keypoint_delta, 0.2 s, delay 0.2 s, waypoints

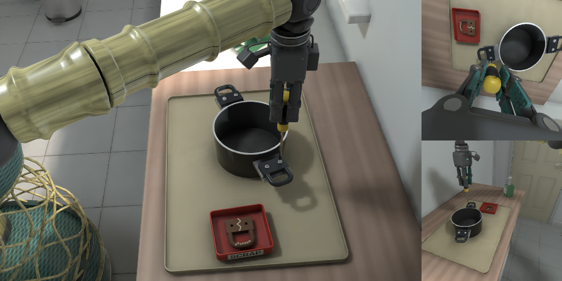R 105 596 634, 0 100 0, 6 0 100, 27. Camera 836, -4 73 68, 100 5 0

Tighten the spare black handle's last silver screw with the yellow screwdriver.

R498500500530500521470500479
